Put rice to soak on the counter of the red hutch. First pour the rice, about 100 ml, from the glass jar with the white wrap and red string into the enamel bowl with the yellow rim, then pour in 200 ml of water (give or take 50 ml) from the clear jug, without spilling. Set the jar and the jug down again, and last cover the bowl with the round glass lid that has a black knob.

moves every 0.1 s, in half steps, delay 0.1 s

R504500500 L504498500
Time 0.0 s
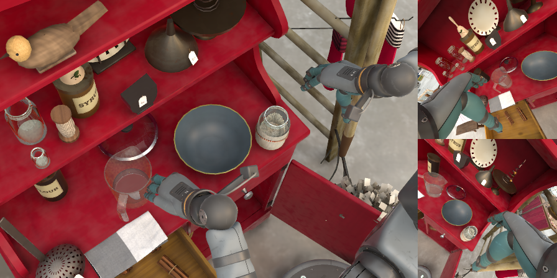C564 R572762405500600500428500570096t515488623i521606624m504606625r487607622l472604602e643732426 L494767347500600500572500430096t515512623i521394624m504394625r487393622l472396602e533737268

R504504500 L504504500
R504514500e497516501 L503514499e498514504
R503528499e498532499 L503528499e498530504
R502542501e497542501 L504540500e498540504
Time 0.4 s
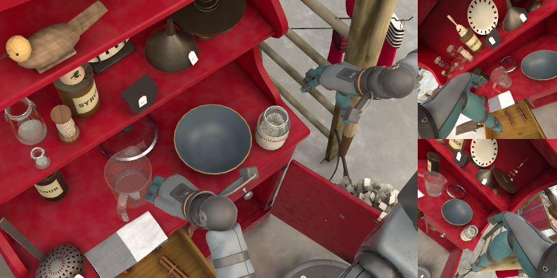C564 R572765405500600500428500570096t515488623i521606624m504606625r487607622l472604602e643733426 L494770346500600500572500430096t515512623i521394624m504394625r487393622l472396602e533738268

R502550501e498546504 L504550500e497542501
R504546500e499544502 L503546499e499540502
R504542500e499544502 L503540499e499540502
R504540500e499542502 L504538500e498538504
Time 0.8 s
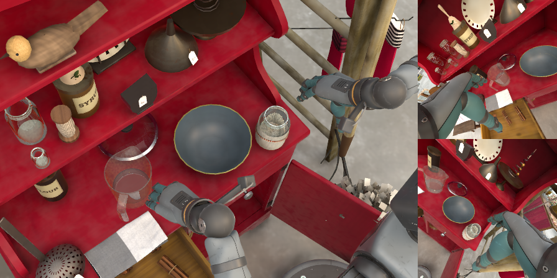C564 R572775405500600500428500570096t515488623i521606624m504606625r487607622l472604602e643742426 L494780347500600500572500430096t515512623i521394624m504394625r487393622l472396602e533748268

R504538500e500540500 L504538500e498536504
R504538500e500540500 L503538499e500536504
R503540499e497542501 L503538499e500538504
R503540499e497542501 L504538500e498538504
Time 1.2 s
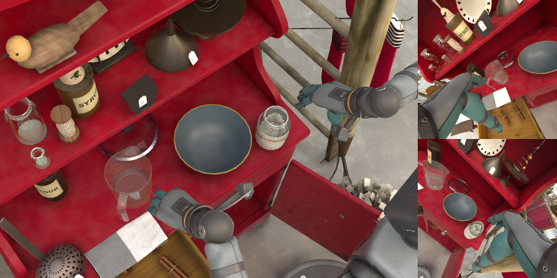C564 R572784405500600500428500570096t515488623i521606624m504606625r487607622l472604602e643751426 L494789346500600500572500430096t515512623i521394624m504394625r487393622l472396602e533757268

R502536501e498540499 L504536500e498536504
R504530502e498538499 L503532499e500534504
R504520500e499530497 L503520499e501526507
hold
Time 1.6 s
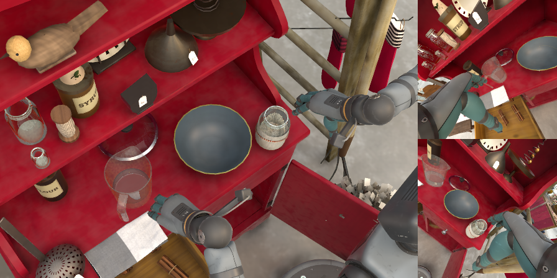C564 R572792405500600500428500570096t515488623i521606624m504606625r487607622l472604602e643760426 L494797346500600500572500430096t515512623i521394624m504394625r487393622l472396602e533765268

hold
R503500499
hold
hold
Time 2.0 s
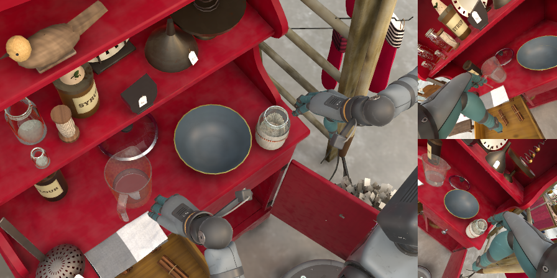C564 R572792405500600500428500570096t515488623i521606624m504606625r487607622l472604602e643761426 L494797346500600500572500430096t515512623i521394624m504394625r487393622l472396602e534767268

R505510509497502505500
R507520523492504512500
R509534542485506522500
R510548560479510530500
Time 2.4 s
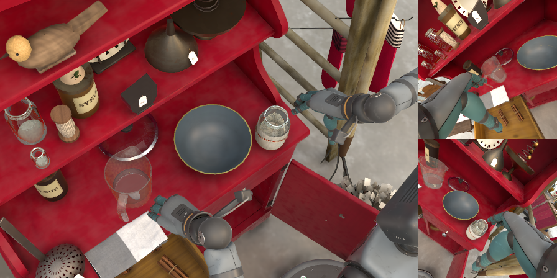C564 R572795408494600496430499571096t515488623i521606624m504606625r487607622l472604602e646764428 L494797346500600500572500430096t515512623i521394624m504394625r487393622l472396602e533767268

R510560573474512537500
R510570579472514542500
R507576576469516543500
R502580567469518543500
